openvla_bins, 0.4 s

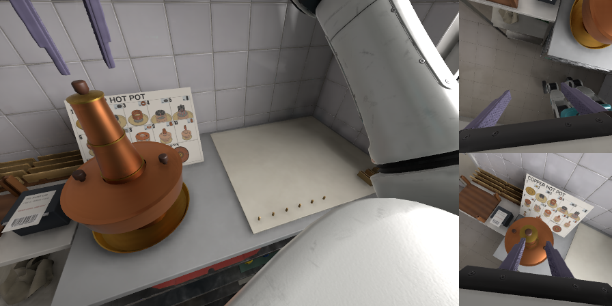R -227 -146 277, -27 48 84, 78 -40 48, 51. L -390 227 101, 0 77 64, 77 -41 49, 128. Base. Head -40 40. Camera 1368, 0 -77 -64

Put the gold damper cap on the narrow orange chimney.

187 122 128 128 128 128 140 128 128 128 128 128 128 255 128 128 128 128 128
